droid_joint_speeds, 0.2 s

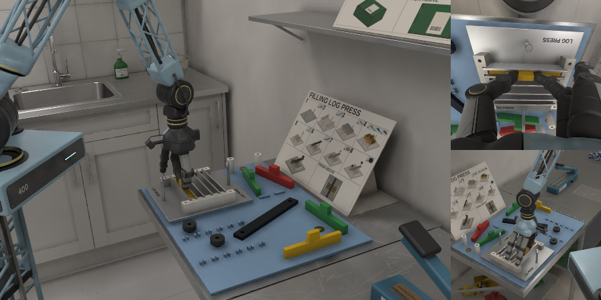R joints -28 31 15 129 -16 21 -74, 429 324 883, -1 3 -100, -62 78 3, 33, tips 0 -29 175, 30 102 174, 0 27 178, -30 98 175. Torso joints 523. Camera 896 -881 1489, -24 90 -37, 97 24 -4

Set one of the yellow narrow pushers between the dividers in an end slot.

[0.00, 0.00, 0.00, 0.00, 0.00, 0.00, 0.00, 0.74, 0.000, -0.007, 0.002, 0.000, 0.000, 0.000, 0.000, 0.000, 0.000, 0.000, 0.000, 0.000, 0.000]
